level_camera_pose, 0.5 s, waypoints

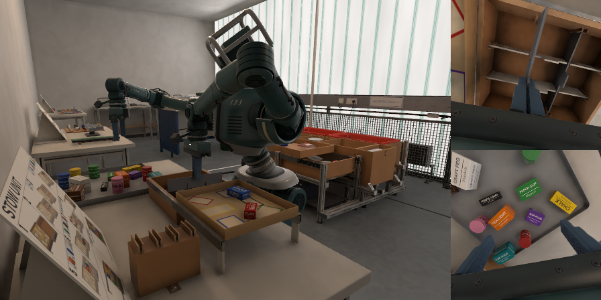R -448 188 1168, 1 100 0, -13 0 99, 110. L -97 279 888, -3 100 -2, -54 0 84, 2. Base. Camera 1169, 0 21 98, 100 1 0
R388547542501600500487500599110 L476570472497600498446500584002 B500500500

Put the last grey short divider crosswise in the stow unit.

L475577472500600500446500584000
